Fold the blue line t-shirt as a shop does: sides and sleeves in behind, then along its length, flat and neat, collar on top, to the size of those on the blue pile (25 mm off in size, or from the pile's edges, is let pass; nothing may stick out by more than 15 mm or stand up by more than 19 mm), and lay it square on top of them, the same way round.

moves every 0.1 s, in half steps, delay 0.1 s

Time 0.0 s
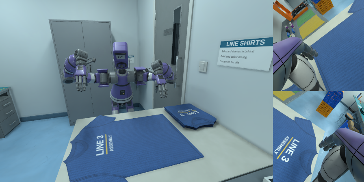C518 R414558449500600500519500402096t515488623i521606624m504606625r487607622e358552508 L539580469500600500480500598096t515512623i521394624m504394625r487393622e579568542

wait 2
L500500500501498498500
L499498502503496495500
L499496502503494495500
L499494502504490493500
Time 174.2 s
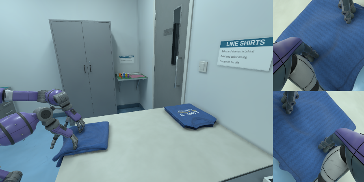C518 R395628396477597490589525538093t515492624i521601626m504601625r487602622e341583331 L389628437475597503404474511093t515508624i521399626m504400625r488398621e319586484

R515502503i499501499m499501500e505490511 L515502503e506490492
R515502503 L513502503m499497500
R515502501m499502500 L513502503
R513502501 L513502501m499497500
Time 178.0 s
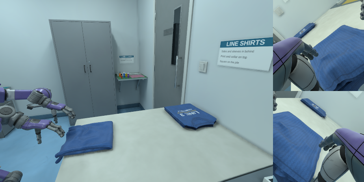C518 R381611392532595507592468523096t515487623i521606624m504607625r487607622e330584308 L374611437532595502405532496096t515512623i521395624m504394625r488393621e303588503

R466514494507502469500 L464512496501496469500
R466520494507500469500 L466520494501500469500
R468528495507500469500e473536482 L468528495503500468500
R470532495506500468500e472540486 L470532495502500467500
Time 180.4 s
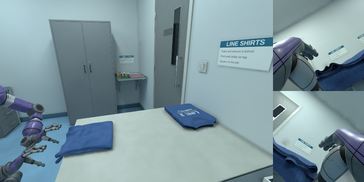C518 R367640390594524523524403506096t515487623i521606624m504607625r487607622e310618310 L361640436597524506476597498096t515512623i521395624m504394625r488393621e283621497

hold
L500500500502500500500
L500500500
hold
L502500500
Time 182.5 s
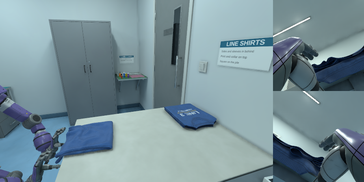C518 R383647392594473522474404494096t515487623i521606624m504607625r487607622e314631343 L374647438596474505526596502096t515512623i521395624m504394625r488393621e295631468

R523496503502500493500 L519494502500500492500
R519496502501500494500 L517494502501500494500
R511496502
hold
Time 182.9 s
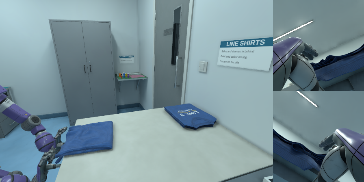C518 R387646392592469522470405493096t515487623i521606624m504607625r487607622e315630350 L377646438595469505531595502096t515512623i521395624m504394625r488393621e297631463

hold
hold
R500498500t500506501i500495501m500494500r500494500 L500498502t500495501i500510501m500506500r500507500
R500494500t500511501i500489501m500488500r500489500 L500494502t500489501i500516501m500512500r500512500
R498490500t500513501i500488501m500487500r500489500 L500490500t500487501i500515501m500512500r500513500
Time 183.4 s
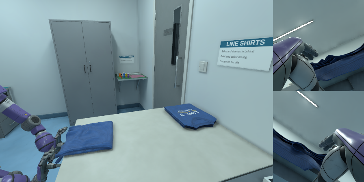C518 R387645392593469522470405493096t515490624i521603625m504604625r487604622e315630349 L377645439595469505531595502096t515510624i521400625m504397625r488397621e297631464

R498488500t500514500i500488500m500488500r500489500 L500490498t500487500i500512500m500512500r500513500
R498486499t500513500i500488500m500488500r500489500 L498488499t500488500i500506500m500512500r500512500
R496484499t500505500i500498500m500498500r500493500 L496486501t500494500i500505500m500511500r500506500
R496486499t501518500i500491500m500494500r500492500 L496486501t500494500i500503500m500505500r500505500
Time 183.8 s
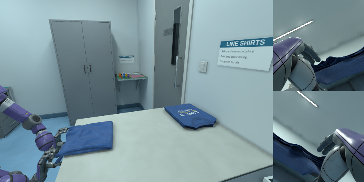C518 R387643392593469522470405493065t515507624i521587625m504588625r487589622e316629344 L377643438595469505531595502065t515494624i521415625m504412625r488413621e297630468

R496486499500500502500t500503500i500497500r500498500 L496484499t500496500m500499500r500505500
R494484499t500509500i500495500m500496500r500495500 L495484497500500502500t501486500i499508500m500501500r500506500e502488524
R491482498499500504500t500495500m500497500r500499500 L493484498499500504500t500498500i500502500r500502500
R489482498499500504500t500496500e508484465 L492484500499500506500t500501500i500499500r500498500
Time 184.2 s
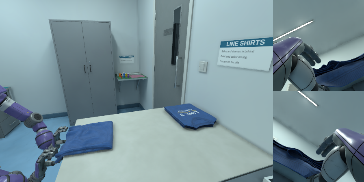C518 R386639392593470522471404493053t515515624i521583626m504584625r487584622e317627339 L376640438595470505530596502052t515485624i521420625m504415625r488419621e297628473

R489482498499500504500 L490482500499500506500
R492482500499500506500i500501500 L492482500499500506500t500503500
R491484498498500507500 L491482498499500506500
R491484498498500507500 L491482498499500506500
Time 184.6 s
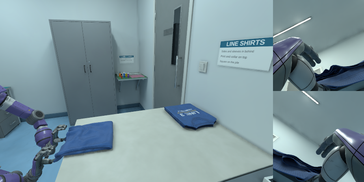C518 R384636392594474522475403494057t515511624i521582626m505583625r487584622e318625334 L374637438597475506525597501056t515488624i521418625m504417625r488417621e295626478

R494484499498498507500 L494482499499500506500
R496484499499498506500 L496484499499500506500
R494486499499500504500 L496484499501500506500
R494488499499500504500 L494486499501500504500
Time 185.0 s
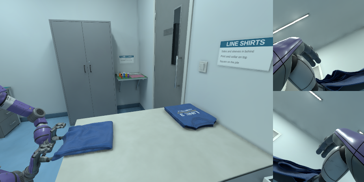C518 R382633392595480522481402495057t515511624i521583626m505583625r487584622e318623327 L373633438598480506520598501056t515489624i521417625m504417625r488417621e294624484

R498490499499500504500 L496490501499500504500
L498494500
hold
L500500500
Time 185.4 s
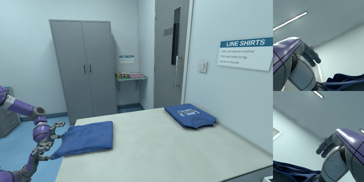C518 R382631392596483522483402496057t515511624i521583626m505583625r487584622e318622325 L372631438598483506517599501056t515489624i521417625m504417625r488417621e293623486

R498500500
hold
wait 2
R502494501499500502500t500505500i500495500m499495500r500495500 L502494500500500502500t500495500i500505500m500505500r500505500
R506488501498500507500 L504488501499500506500
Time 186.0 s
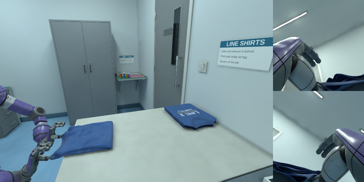C518 R381631392596482522483402496057t515511624i521583626m505583625r487584622e318622325 L372631438598483506517598501056t515489624i521417625m504417625r488417621e293623486

R508486500498500509500t500505500m500495500 L509484502500500508500t500495500i500505500m500505500
R509486502498500509500t500504500i500495500m500495500r500495500 L511484502500500510500t500496500i500505500m500505500r500505500
R511488502498500511500t500504500i500495500r500495500 L513486503500500510500t500496500m500504500
R515488501497500511500t500504500i500496500 L515490503498500511500m500501500r500506500
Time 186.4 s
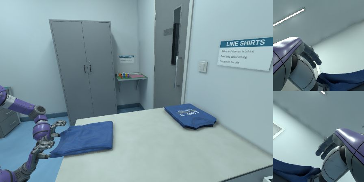C518 R383628392597489523489401497045t515516624i521577626m504576625r487577622e318619321 L374628438599489506511599501044t515483624i521424625m504424625r488423621e293621490

R517492502497500511500t500508499i500495499m500498499r500494500 L519494502499500513500t501485497i500508498m500504499r500506500
R517496504497500511500t500501500i500499500m500499500r500500499 L521496503499502513500t500498500i500502500m500501500r500502500
R517496504497500513500i500501500 L524496504499500513500t500490498i500507499m500505499r500504500
R517496502497500513500r500502500 L523496503499500513500t499507501i500496501m500499500r500497500e510486506
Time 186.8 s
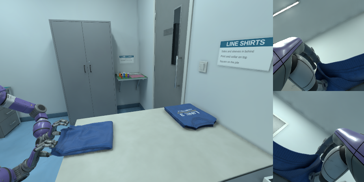C518 R386627392597497523497400499036t515522624i521572625m504574625r488572622e319618320 L378627438600497506503600500030t516474623i521430624m504427625r488429621e293619491

R515496503498500511500i500501500 L521496501501500512500
R515498501498500509500 L517498502500500510500m500498501
R513498501498500509500 L515498504500500508500
R509498502498500507500 L513498503499500506500
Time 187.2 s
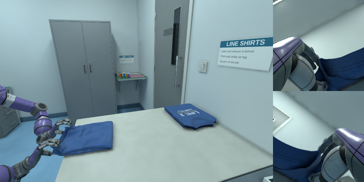C518 R390627393597506523506400501039t515519624i521574625m504574625r487574622e320615318 L382627439600506506494600500038t515480624i521426625m504426625r488426621e295616492

R504500501499500504500 L507500502499500504500
R502500500
Lt500501501
hold
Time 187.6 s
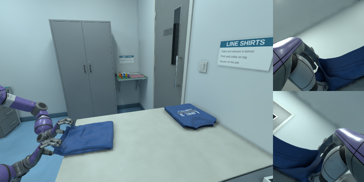C518 R391627393597509523509400502039t515519624i521574625m504574625r487574622e320615318 L384627439599509506491600499039t515480624i521426625m504426625r488426621e295616493

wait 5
Lt500500499
R502500501499500502500 L502500500500500502500
R504498501498500507500 L504498499500500508500
R506496501497500513500 L506496501499500513500
R508496500498500517500 L509494502498500517500
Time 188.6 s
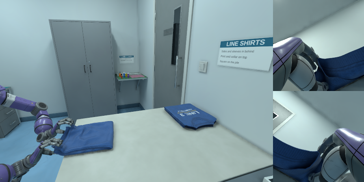C518 R391627393597512522512401503039t515519624i521574625m504574625r487574622e320614317 L384627439599513506487599499039t515480624i521426625m504426625r488426621e295615494

R511496502496500517500e507482488 L511496502498500519500
R513496501494500518500 L513496501498500519500
R515498503497500519500 L515496503500500518500
R515498503497500519500 L517496502500500518500
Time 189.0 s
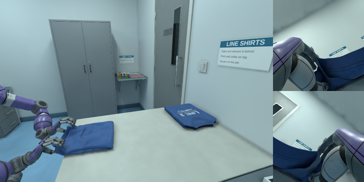C518 R394627393594526522525403506039t515519624i521574625m504574625r487574622e321611314 L387627440596526506474597498039t515481624i521426625m504426625r488426621e295613496

R515498503496500515500 L515498503498500517500
R513498501497500513500 L513500501499500513500t500500501
R509498502498500509500 L509500502500500508500e507488504
R504500501 L504500501
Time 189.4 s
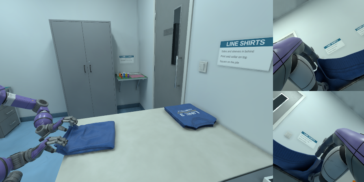C518 R396627394591537521536407508040t515519624i521574625m504574625r487574622e322609313 L389627440593536505464593498039t515481624i521426625m504426625r488426621e296610497

hold
hold
hold
hold
Lt500500499
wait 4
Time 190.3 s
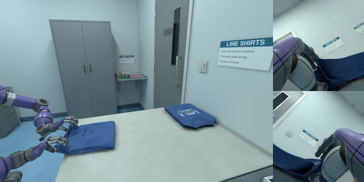C518 R397627394590537521536407509040t515519624i521574625m504574625r487574622e322609313 L390627440593537505463593498039t515480624i521426625m504426625r488426621e296610498

hold
Rt500503500i500497500m500497500r500497500 Lt500498500i500503500m500503500r500502500
R500502500t500505500i500495500m500495500r500494500 L500502500t500496500i500505500m500505500r500504500
Ri500495500 Lm500505500r500504500
R498504499t500505500i500495500m500495500r500494500 L500504500t500497500i500505500m500505500r500504500
Rt500504500i500495500m500495500r500494500 L500504500t500497500i500505500m500505500r500504500
R500504500t499504500i500495500m500495500r500494500 Lt500497500i500505500m500505500r500504500
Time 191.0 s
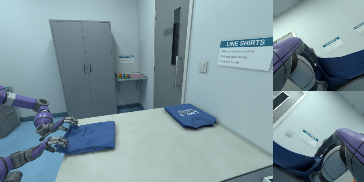C518 R397627394590537521536407509030t516524624i521569625m504569625r488568622e322609313 L390627440593537505463593498030t515477624i521431625m504431625r488430621e296610497

Rt499504500i500495500m500495500r500494500 L498502500t500497500i500505500m500505500r500504500
R500504500t500504500i500495500m500495500r500494500 L498504500t500497500i500505500m500505500r500504500
Rt500505500i500495500m500495500r500494500 Lt500497500i500505500m500505500r500504500
R498502500t500505500i500494500m500495500r500494500 L500504500t500496500i500505500m500505500r500504500
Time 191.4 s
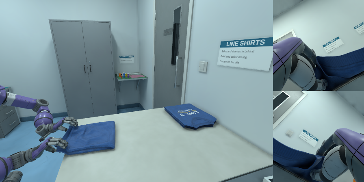C518 R396628394590537521536407509018t515529624i521562626m504562625r487560622e322609313 L389628440593537505463593498020t516473624i521438625m504438626r488435621e296611497

R498502500t500505500i500494500m500495500r500494500 Li500505500m500506500r500504500
R498504500t500505500i500494500m500495500r500494500 L500504500t499496500i500505500m500506500r500504500
Rt500505500i500494500m500495500r500494500 Lt499496500i500506500m500506500r500504500
R500502500t500506500i500493500m500494500r500494499 L498502500t500496501i500506500m500506500r500504500
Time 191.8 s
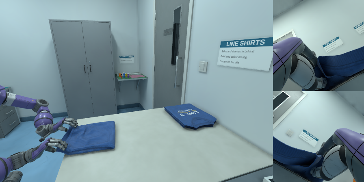C518 R396629394590537521536407509008t515533625i521556626m504556626r487553622e321610314 L389629440593537505463593498010t515470624i521444626m504445626r488440621e295611497

R500502500t500508500i500493499m500494500r500495499 L498502500t500495500i500506499m500506499r500504500
Rt500506499i500492498m500494499 L500502500t500494500i500507499m500506500r500504500
Rt500508498i500495498m500497499 Lt500492499m500505499r500504500
Rt501523492i498487495m501493496 Lt501489497i499505498m500503498r500507500
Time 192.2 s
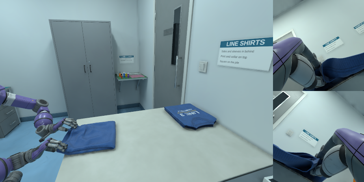C518 R396629394590537521536407509005t515532627i522553626m504553627r487547621e321610314 L389629440593537505463593498005t515469625i521448626m504449626r488444621e295611497

Rt503537484i497480491m501490494 Lt503474491i498514495m501508495r500508500
Rt505545477i497473487m501486492 Lt505461482i497521490m501513493
Rm501487493 Lt506459479i497524488m501515492r500503500
hold
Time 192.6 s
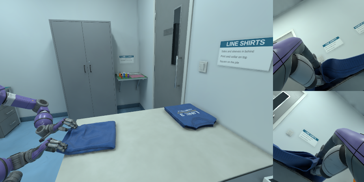C518 R396629394590537521536407509003t516534626i521552626m507552626r487547621e321610314 L389629440593537505463593498002t515467625i522450626m506450627r488452622e295611497

hold
hold
Rt505545477i497474487 Lt505459479
Rm504487493
hold
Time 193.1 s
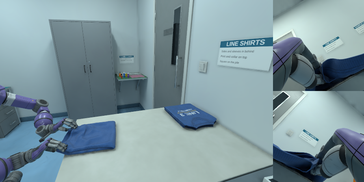C518 R396629394590537521536407509003t515534626i521552626m501552626r487547621e321610314 L389629440593537505463593498002t515467625i522450626m506449627r487452622e295611497

hold
Rt505545477
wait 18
R500498500 L500498500500500502500
R502490500499500504500 L502490500499500504500
R504480499499500506500 L504480501499500506500
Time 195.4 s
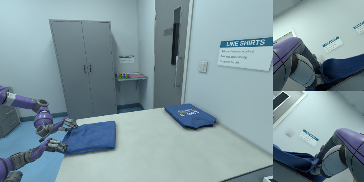C518 R396629394590538521537407509003t515534626i522551626m503552626r487547621e322609313 L389629440592538505462593498002t515467625i522450626m506449627r487452622e295611497

R506474499498500509500e508478490 L504474501500498508500
R504470501498500511500e510474489 L504470501498498511500
R504468501499500513500 L504466501499500513500
R504466501497500513500 L504464501499500513500
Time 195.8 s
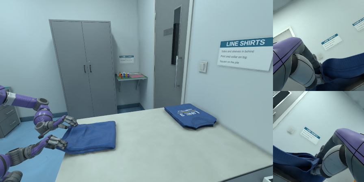C518 R397623394587544521543410509003t515534626i522551626m503552626r487547621e323605311 L390623440590544506456590497002t515467625i522450626m506449627r487452622e296607500

R506460501497500513500 L506460501499498513500
R506456501497500513500 L506458501499498515500e513468509
R506452501497500513500 L506454501499498515500e515462511
R504450501497500515500 L504450501499498515500
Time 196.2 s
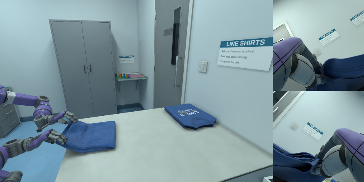C518 R398615394583553520552415511003t515534626i522551626m503552626r487547621e325598309 L391615441585553506447585496002t515467625i521450626m506450627r487452622e299600502

R506448501498500519500 L504446501498498519500
R506444499497500521500e517450496 L507444502497498521500
R506438501495500522500e520444497 L507438502497500523500
R506434501496500524500e519444502 L506434501498500525500
